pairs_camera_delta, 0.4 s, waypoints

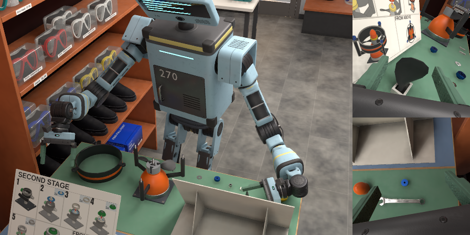R -471 177 1656, -8 100 -4, -99 -7 13, 110. L 286 321 1681, -97 23 8, -10 -66 74, 76. Base. Camera 1259, -1 -83 -56

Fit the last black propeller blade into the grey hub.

R: position x=+1 y=-1 z=+0 | L: position x=+0 y=+0 z=-1 grip=-40 | base forward=-1 left=+0 turn_left=+0.0
